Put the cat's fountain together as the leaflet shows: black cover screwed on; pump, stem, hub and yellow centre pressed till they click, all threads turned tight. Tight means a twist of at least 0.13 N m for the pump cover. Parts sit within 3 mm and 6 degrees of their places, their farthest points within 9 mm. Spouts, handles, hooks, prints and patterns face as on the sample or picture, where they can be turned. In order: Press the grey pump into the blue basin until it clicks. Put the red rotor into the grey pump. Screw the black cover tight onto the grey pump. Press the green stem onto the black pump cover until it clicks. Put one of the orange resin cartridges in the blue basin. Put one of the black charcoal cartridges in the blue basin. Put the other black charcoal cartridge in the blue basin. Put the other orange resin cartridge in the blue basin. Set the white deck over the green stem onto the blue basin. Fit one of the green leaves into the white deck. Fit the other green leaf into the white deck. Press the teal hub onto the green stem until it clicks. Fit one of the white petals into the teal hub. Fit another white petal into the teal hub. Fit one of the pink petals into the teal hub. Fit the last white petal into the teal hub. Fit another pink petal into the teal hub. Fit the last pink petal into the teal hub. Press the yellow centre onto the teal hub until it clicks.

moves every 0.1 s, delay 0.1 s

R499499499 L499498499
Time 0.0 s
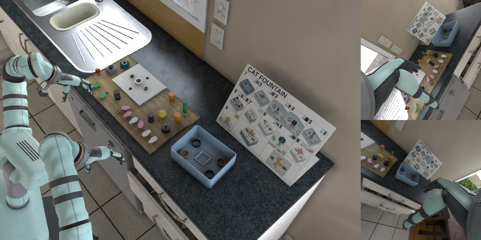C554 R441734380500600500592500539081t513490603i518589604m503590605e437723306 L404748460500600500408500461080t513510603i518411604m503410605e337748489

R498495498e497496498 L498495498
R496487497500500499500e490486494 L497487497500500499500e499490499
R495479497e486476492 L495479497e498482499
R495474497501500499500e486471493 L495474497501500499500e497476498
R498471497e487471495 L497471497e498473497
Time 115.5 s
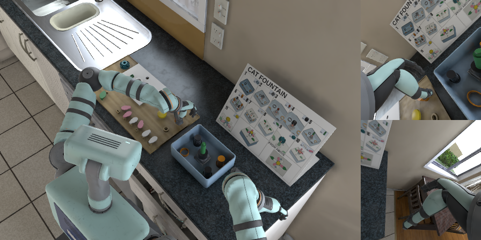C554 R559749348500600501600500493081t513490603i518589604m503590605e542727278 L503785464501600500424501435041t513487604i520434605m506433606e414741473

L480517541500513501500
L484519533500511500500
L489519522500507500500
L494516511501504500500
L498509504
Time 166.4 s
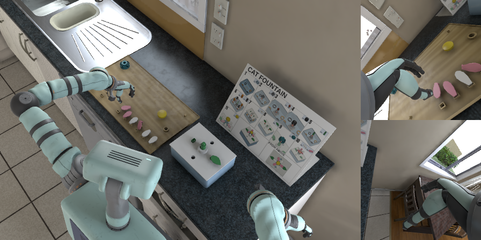C554 R573749336500600500600500493081t513490603i518589604m503590605e556727266 L437796499500600498429498430042t513488604i520433605m505433605e366734438

L464506528501481500500
L464506528501481501500
L464507528501481501500
L464507528501482500500
L464507528501482500500
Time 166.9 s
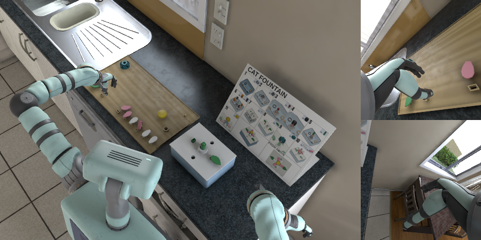C554 R573749336500600500600500493081t513490603i518589604m503590605e556727266 L417801516500600499458499409042t513488604i520433605m505433605e366734438

L464506528501481500500
L465507527501481501500
L471505523501485501500
L478503517500489500500
R500499498 L489501508500493500500
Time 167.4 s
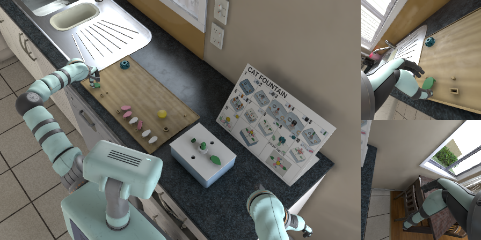C554 R573749336500600500600500493081t513490603i518589604m503590605e556727266 L398805531500600500490500400042t513488604i520433605m505433605e368740442

L497499501
L500498499501500501500
hold
hold
hold
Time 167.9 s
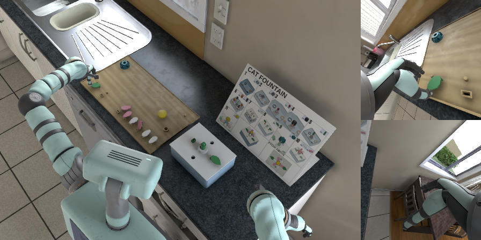C554 R573749336500600500600500493081t513490603i518589604m503590605e556727266 L395806533500600500497500400042t513488604i520433605m505433605e368741443

hold
L501498498
L502498498
hold
hold
L500498498
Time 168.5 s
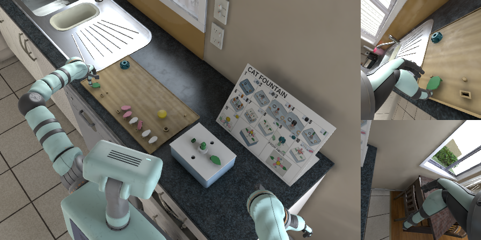C554 R573749336500600500600500493081t513490603i518589604m503590605e556727266 L395806533500600500496500400042t513488604i520433605m505433605e369741443

hold
L502501498t500498500i500501500m500501500
L506508496500499500500t500492499i500504499m500504499
L508512495500498500500t500497500i500501500m500501500
L505512497t500500501i500501500m500501500
L502509498
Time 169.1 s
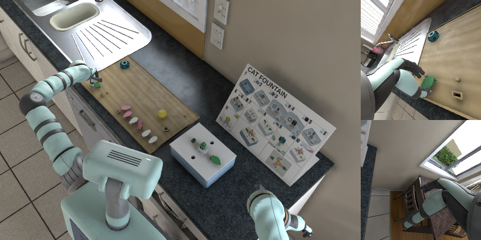C554 R573749336500600500600500493081t513490603i518589604m503590605e556727266 L398810532500600500498500400036t513484604i520435605m505435605e369742444

L501504498
Lt500501500
hold
Lt500494499i500504500m500505500
L500499499
Lt500495500i500505500m500505500
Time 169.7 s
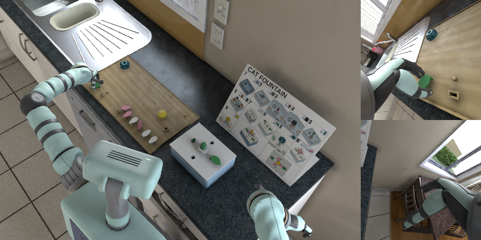C554 R573749336500600500600500493081t513490603i518589604m503590605e556727266 L398812532500600500498500400036t513485605i520436605m505436605e369743445

Lt500496500i500504500m500505500
Li500504500m500505500
Lt500501500i500504500m500499500
Li500504500
Li500505500
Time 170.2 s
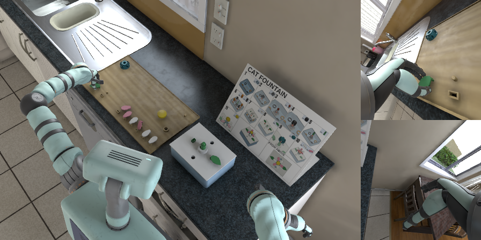C554 R573749336500600500600500493081t513490603i518589604m503590605e556727266 L398812532500600500498500400026t513481605i520443605m505441606e369743445

Lt501492499i499501500m500504499
Lt501485497i499503499m500508498
Lt501484496i499504498m500508498
L499499499i499507498
Lt501487497m500508498
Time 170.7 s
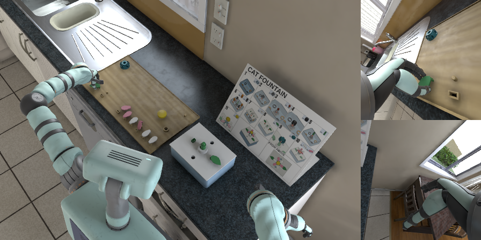C554 R573749336500600500600500493081t513490603i518589604m503590605e556727266 L398812532500600500498500400024t513479604i520443605m505442605e369743445

L500499499
hold
hold
L500492499
L500485498
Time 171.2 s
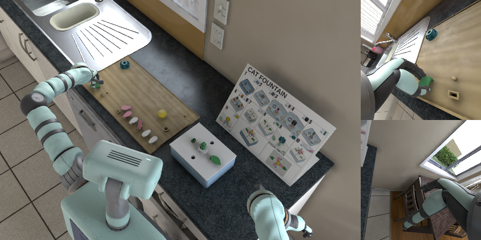C554 R573749336500600500600500493081t513490603i518589604m503590605e556727266 L398812532500600500498500400023t513480604i520444605m505442605e369744445

L502481496
L506480494500501500500
L514481488500503500500
L523484481500505500500
L532487475500507500500t501485496
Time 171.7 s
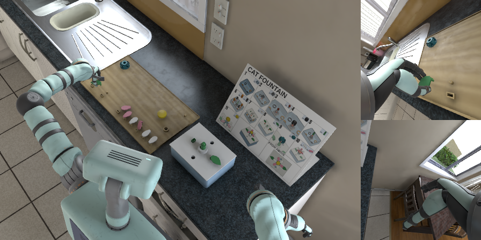C554 R573749336500600500600500493081t513490603i518589604m503590605e556727266 L403803528499600500495500400023t513480604i520444605m505442605e368740442

L539490470500508501500t501484496i499507498m499509497
L542491467500509501500t501482495i499508498
L543492466500509500500t502481494i499509497m500510496
L542493466499509500500
L542494466499509500500
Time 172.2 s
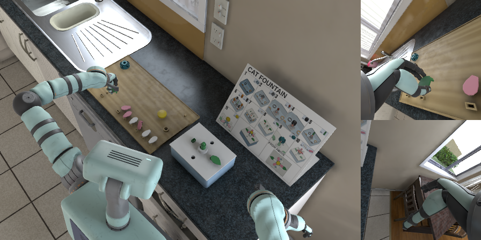C554 R573749336500600500600500493081t513490603i518589604m503590605e556727266 L425799512498600501479500402023t513479604i520444605m505443605e367736440

L542493467500510500500
L543493467500510501500
L542494467500509501500
L542493467500509500500e515511516
L542493467499509500500
